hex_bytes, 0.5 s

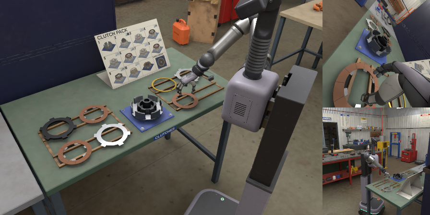R 151 865 1218, 0 100 0, -98 0 -19, 52, tips 13 7 105, 20 71 106, 5 72 105, -8 34 55. Base. Camera 928, 1 62 78, 100 -2 0

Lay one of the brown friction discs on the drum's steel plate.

8087FBA10800800800596800800800800800800800800800800800800800800800
